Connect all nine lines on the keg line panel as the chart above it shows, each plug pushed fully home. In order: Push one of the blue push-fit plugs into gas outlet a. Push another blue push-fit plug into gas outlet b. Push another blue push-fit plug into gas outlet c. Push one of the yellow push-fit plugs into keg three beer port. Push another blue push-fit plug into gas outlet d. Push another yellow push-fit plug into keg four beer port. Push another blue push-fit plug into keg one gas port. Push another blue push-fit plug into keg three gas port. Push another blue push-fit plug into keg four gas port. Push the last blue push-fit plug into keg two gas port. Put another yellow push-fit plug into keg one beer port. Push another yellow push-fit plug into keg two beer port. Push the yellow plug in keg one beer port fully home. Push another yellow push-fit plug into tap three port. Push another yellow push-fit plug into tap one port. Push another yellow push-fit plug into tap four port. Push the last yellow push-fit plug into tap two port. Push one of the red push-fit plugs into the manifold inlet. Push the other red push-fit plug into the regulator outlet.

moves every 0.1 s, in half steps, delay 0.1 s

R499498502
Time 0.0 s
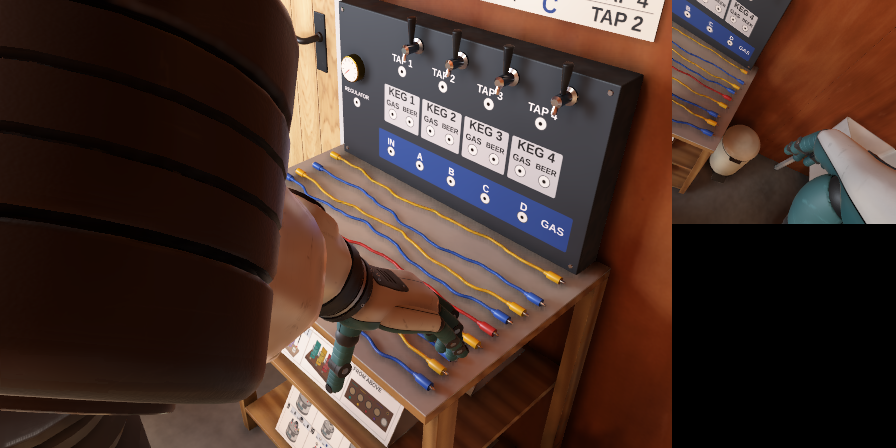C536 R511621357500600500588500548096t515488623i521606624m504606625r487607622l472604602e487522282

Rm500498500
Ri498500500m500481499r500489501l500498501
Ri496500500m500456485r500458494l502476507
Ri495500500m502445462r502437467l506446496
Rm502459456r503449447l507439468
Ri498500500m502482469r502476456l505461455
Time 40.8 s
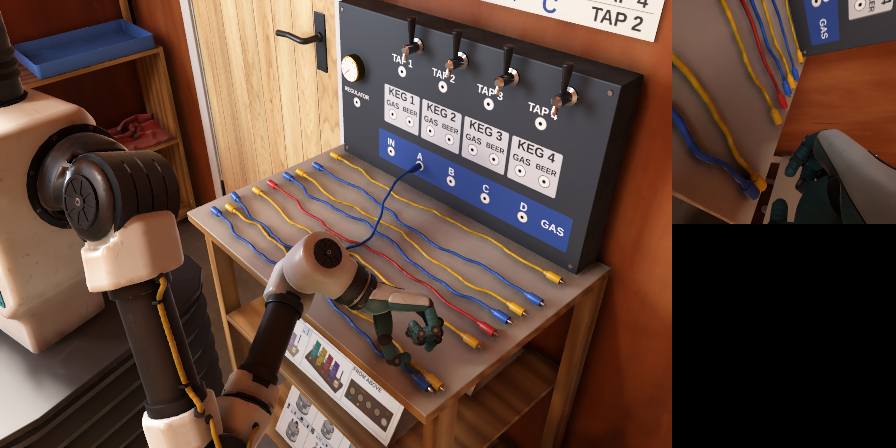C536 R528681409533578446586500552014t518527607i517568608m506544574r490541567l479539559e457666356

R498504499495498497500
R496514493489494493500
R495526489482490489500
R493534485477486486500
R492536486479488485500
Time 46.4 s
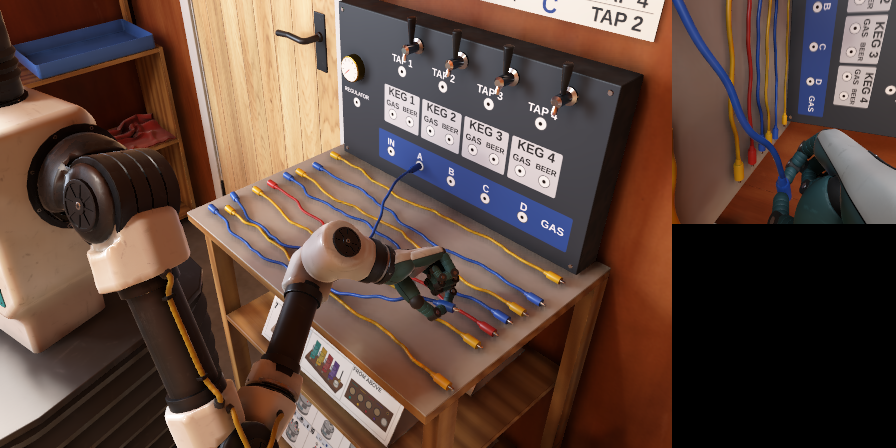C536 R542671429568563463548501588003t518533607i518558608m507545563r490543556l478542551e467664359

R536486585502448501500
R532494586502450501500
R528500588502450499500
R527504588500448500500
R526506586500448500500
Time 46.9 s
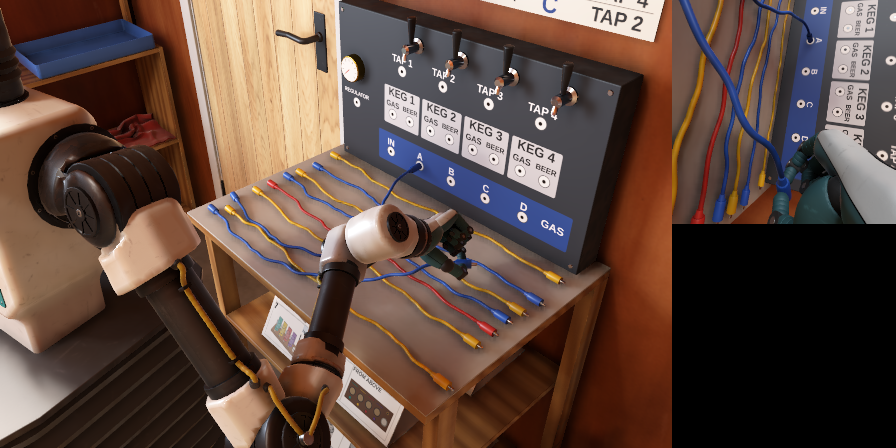C536 R552669451577564494507500600003t518533607i518558608m507545563r490543556l478542551e480660363

R526508586501448502500
R524510587501448502500
R523508589501448502500
R516506593502448501500
R507506600502450501500
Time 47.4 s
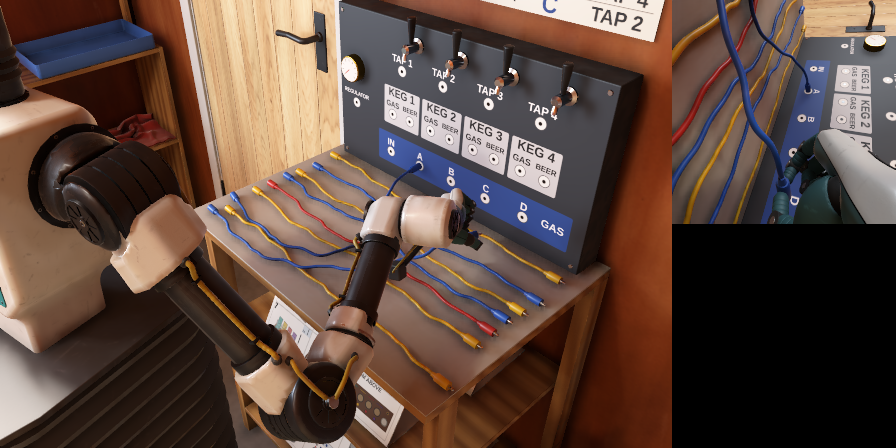C536 R559671476570564530460501592003t518533607i518557608m507545563r490543556l478542551e490660383

R492504611500450500500
R478502621500452500500
R467500625500458500500
R462502618501468502500
R466510602501488502500
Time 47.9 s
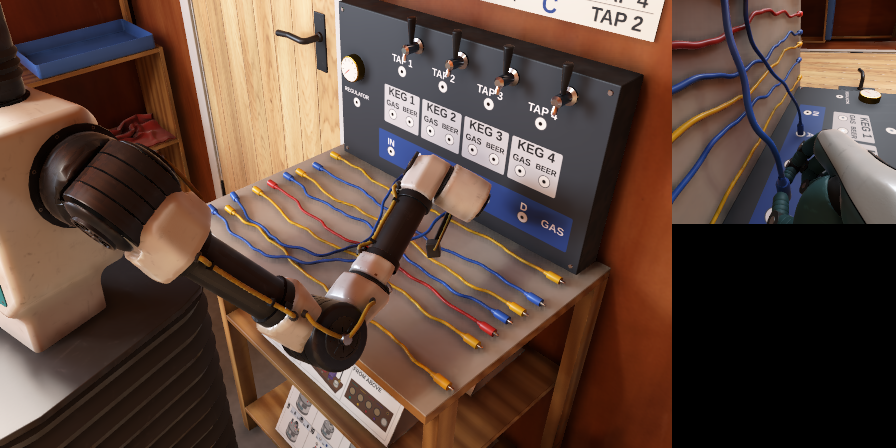C536 R555673505554564555428500570003t519533607i518557608m507545563r490543556l478542551e491658414

R475518585500506500500
R485524567500520500500
R491520555500524500500
R497512530500520500500
hold
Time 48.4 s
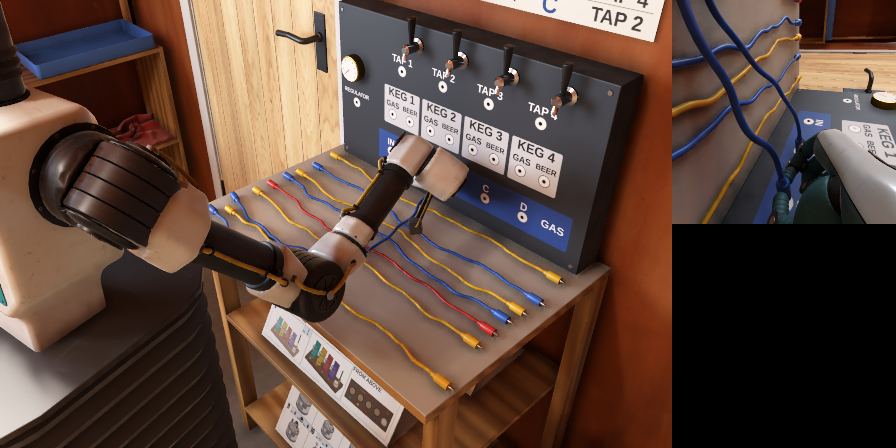C536 R550678523556565552433500574003t519533607i518557608m507545563r490543556l478542551e484657429

hold
hold
hold
hold
hold
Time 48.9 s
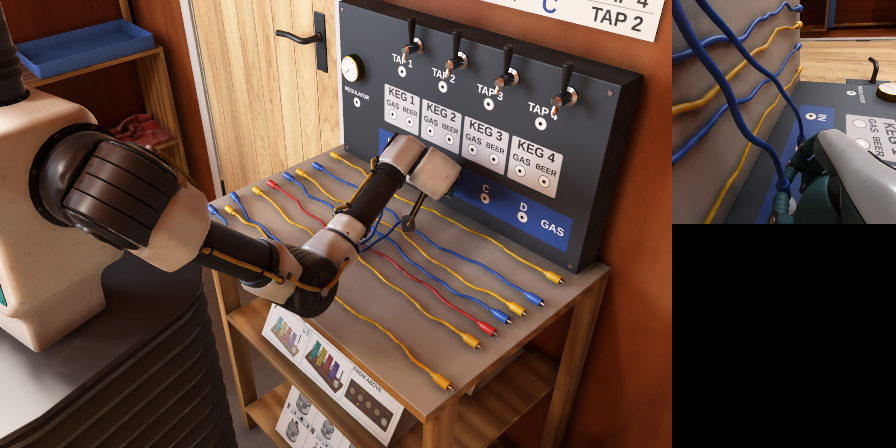C536 R551678524559564549436500577003t519533607i518557608m507545563r490543556l478542551e482657430

R496496499
R495496497
hold
hold
Rt501518489
hold
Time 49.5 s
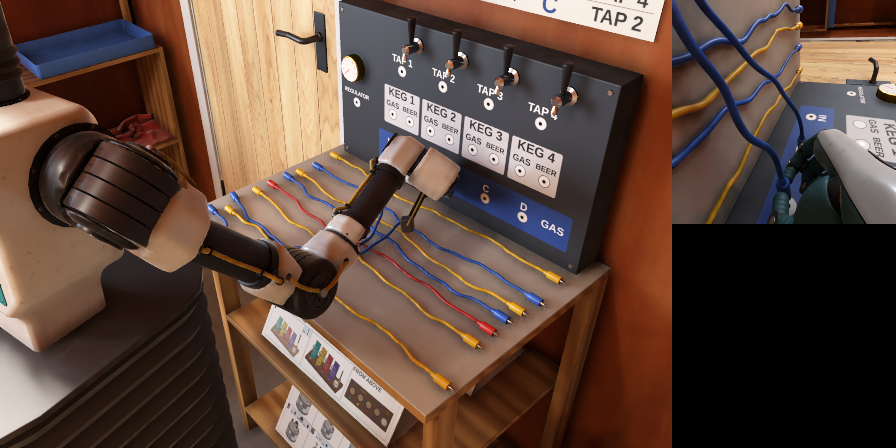C536 R550678524559564549436500577003t519533607i518557608m507545563r490543556l478542551e482658430

R501494502498498501500t502524483i505477484
R505492503497496503500t502526482i505476482
R507490504497496503500t503526481i506475481
R507494504
R506494507t503527480
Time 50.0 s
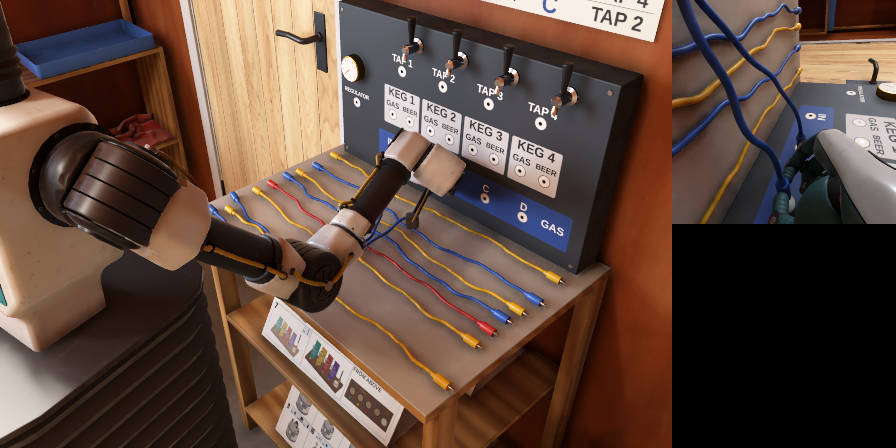C536 R552678525556566549434500575003t518533607i519557609m507545563r490543556l478542551e484655432

R506496507
R507494508
R506494507
R506492505
hold
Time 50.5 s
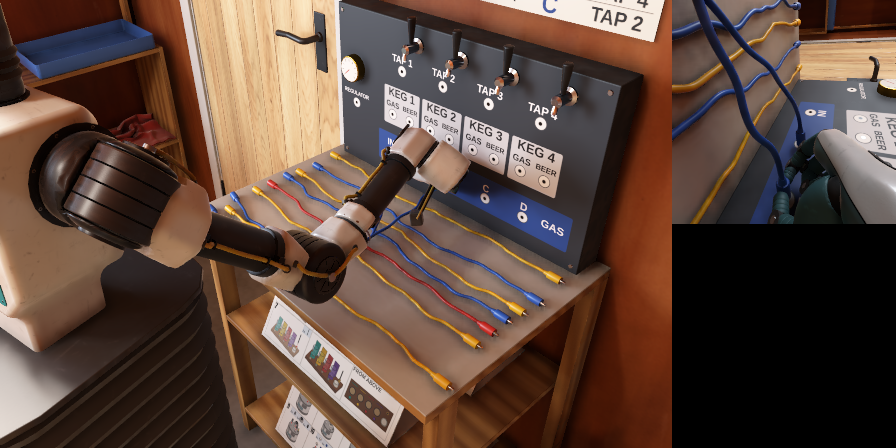C536 R553678526556567549434500575002t519534607i518558609m507545563r490543556l478542551e485653433

R504494501
hold
hold
hold
hold
hold
